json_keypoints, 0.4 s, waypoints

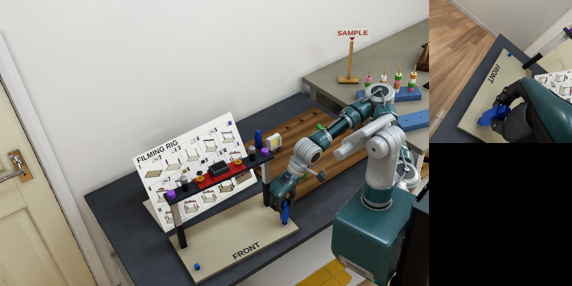R 374 -23 864, 0 1 -100, 34 94 1, 16, tips 15 29 124, 24 60 125, 6 61 125, -10 42 56, -22 41 51. Base. Camera -286 852 2085, 57 -52 -64, -73 -67 -11
{"arm": {"points": [373.4, -24.2, 984.2, 367.4, -39.8, 864.0, 379.8, -5.7, 864.5], "thumb": [14.8, 28.9, 124.0], "index": [24.0, 59.9, 125.4], "middle": [6.2, 60.6, 125.3], "ring": [-10.5, 42.1, 56.2], "little": [-21.9, 41.4, 50.9]}, "base": [0.0, 0.0, 0.000]}

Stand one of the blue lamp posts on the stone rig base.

{"arm": {"points": [374.6, -25.5, 979.9, 370.9, -33.8, 859.8, 378.4, -13.5, 860.1], "thumb": [17.5, 52.6, 115.9], "index": [21.5, 46.3, 120.4], "middle": [5.3, 49.4, 119.7], "ring": [-10.7, 42.3, 56.0], "little": [-21.5, 41.4, 50.8]}, "base": [0.0, -0.1, 0.000]}
